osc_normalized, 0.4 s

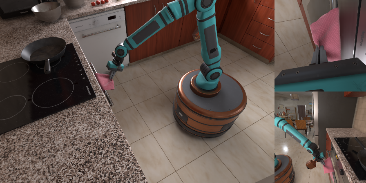R 771 380 726, 36 36 -86, 61 61 50, 3. Camera 295 1121 1512, 23 -63 -74, -95 -31 -4

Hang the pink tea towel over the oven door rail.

[0.105, 0.111, -0.302, -0.020, 0.013, 0.003, 1.00]
